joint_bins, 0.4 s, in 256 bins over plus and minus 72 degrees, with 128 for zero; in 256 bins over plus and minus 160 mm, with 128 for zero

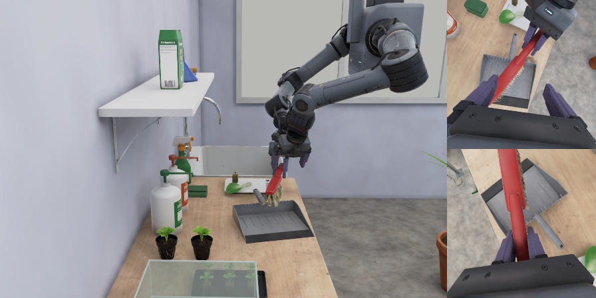R joints 52 6 -88 82 -51 -31 -110, 386 152 150, 10 41 -91, 97 -24 0, 26. L joints 39 77 -66 117 -49 1 -137, 371 282 237, 12 -48 -87, -97 -23 0, 94. Torso joints 693. Base. Camera 541 1694 688, 4 -96 -27, -100 -4 -1

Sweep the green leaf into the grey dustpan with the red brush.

127 131 128 131 128 126 131 1 128 127 128 127 128 127 128 255 128 128 128 128
